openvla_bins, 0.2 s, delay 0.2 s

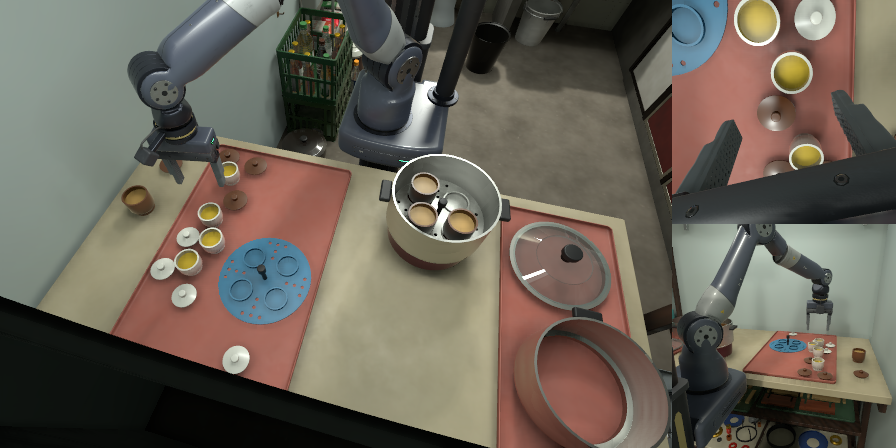R -284 -95 733, -1 58 82, -100 -7 3, 78. Base. Camera 738, 1 -52 -86

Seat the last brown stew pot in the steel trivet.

91 127 139 129 133 136 181 128 128 128
